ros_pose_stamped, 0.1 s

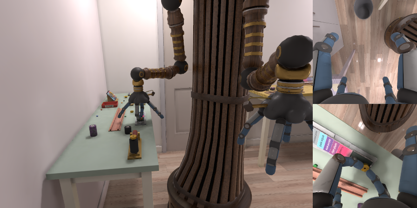R 344 -306 35, 0 0 -100, 83 55 0, 18, tips 0 -19 162, 140 0 162, 0 19 162, -138 0 163. L 492 466 146, 0 0 -100, 0 -100 0, 195, tips 0 110 179, 110 0 179, 0 -110 179, -110 0 179. Base. Camera 1095 537 445, -70 -65 -27, -67 74 -4
right_pose: {position: {x: 0.3438, y: -0.3059, z: 0.0355}, orientation: {x: 0.472, y: 0.882, z: 0.001, w: 0.001}}
right_gripper: {position: 0.0178}
right_thumb: {thumb_x: 0.0000, thumb_y: -0.0188, thumb_z: 0.1623}
right_index: {index_x: 0.1404, index_y: 0.0001, index_z: 0.1625}
right_middle: {middle_x: 0.0002, middle_y: 0.0186, middle_z: 0.1623}
right_ring: {ring_x: -0.1384, ring_y: -0.0002, ring_z: 0.1633}
left_pose: {position: {x: 0.4921, y: 0.4660, z: 0.1465}, orientation: {x: 1.000, y: 0.000, z: -0.001, w: 0.000}}
left_gripper: {position: 0.1954}
left_thumb: {thumb_x: 0.0000, thumb_y: 0.1097, thumb_z: 0.1788}
left_index: {index_x: 0.1098, index_y: 0.0000, index_z: 0.1788}
left_middle: {middle_x: 0.0000, middle_y: -0.1098, middle_z: 0.1788}
left_ring: {ring_x: -0.1098, ring_y: 0.0000, ring_z: 0.1788}
base: {forward: 0.0000, left: 0.0000, turn_left: 0.000}

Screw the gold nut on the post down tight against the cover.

right_pose: {position: {x: 0.3437, y: -0.3065, z: 0.0351}, orientation: {x: 0.645, y: 0.764, z: 0.000, w: 0.001}}
right_gripper: {position: 0.0029}
right_thumb: {thumb_x: 0.0000, thumb_y: -0.0158, thumb_z: 0.1614}
right_index: {index_x: 0.1342, index_y: 0.0001, index_z: 0.1668}
right_middle: {middle_x: 0.0000, middle_y: 0.0153, middle_z: 0.1598}
right_ring: {ring_x: -0.1314, ring_y: -0.0002, ring_z: 0.1683}
